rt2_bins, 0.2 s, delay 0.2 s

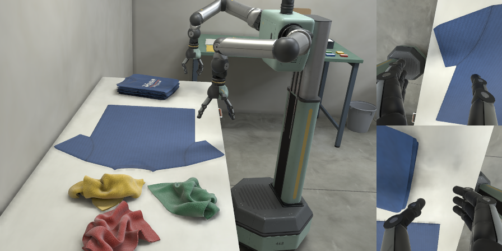R 459 -340 953, -1 0 -100, -100 1 1, 56, tips 0 -38 145, 23 36 146, 0 36 146, -23 36 146. L 460 344 954, 0 0 -100, 100 1 0, 126, tips 0 76 145, 23 -74 147, 0 -74 147, -23 -74 147. Base. Camera 852 1921 1625, -15 -90 -41, -99 15 5

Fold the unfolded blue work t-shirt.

0 128 128 128 128 128 128 142 128 128 128 128 128 128 128 128 128 128 128 128 128 128 128 128 128 128 0 128 128 128 128 128 128 128 128 128 128 128 128 151 163 122
